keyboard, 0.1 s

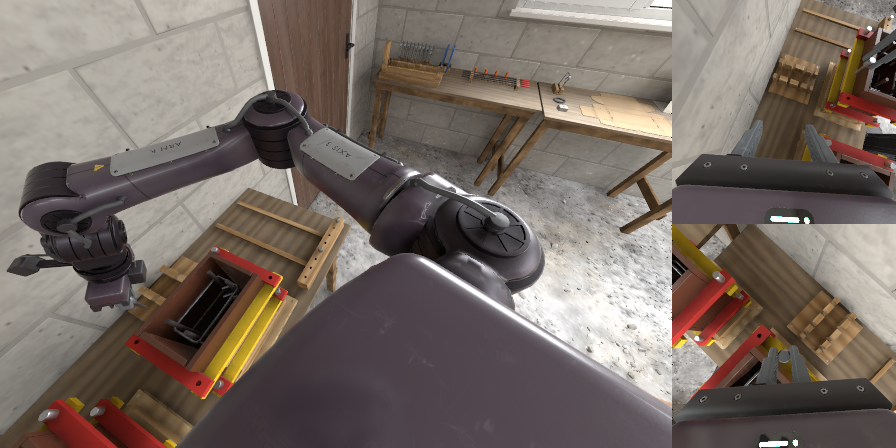R -439 475 157, -35 93 -15, -40 0 91, 17. L -672 392 6, 8 87 49, 99 0 -17, 60. Base. Camera 807, 0 80 60, 100 -1 0

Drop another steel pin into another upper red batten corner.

R> a3 f5 s17 e1 x17
